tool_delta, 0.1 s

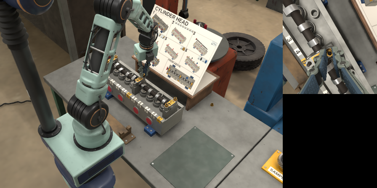R 13 900 1043, -6 99 13, 89 -1 45, 13. Base. Camera 1120, 0 71 70, 100 0 0

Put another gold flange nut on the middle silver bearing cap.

R500500504501500501487 B500500500
